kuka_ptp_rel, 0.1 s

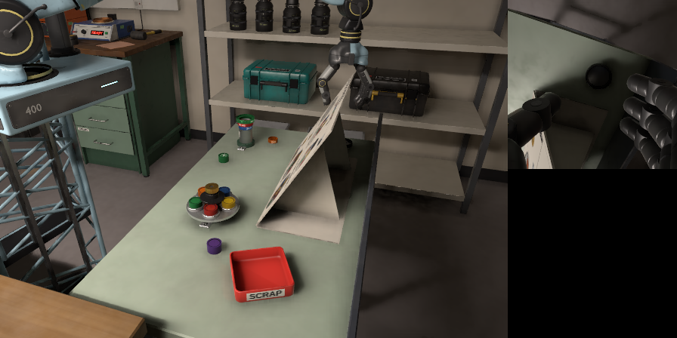R joints -62 62 -27 62 27 62 9, 629 650 157, 0 -1 -100, 90 44 -1, 76, tips 0 -50 175, 30 49 178, 0 49 178, -30 48 178. Torso joints 628. Camera 960 -489 553, -44 76 -49, 87 50 -1

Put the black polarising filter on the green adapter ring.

PTP_REL {A1 0.49, A2 1.64, A3 0.36, A4 -0.67, A5 0.32, A6 -1.06, A7 -0.22}
GRIP(76.1)
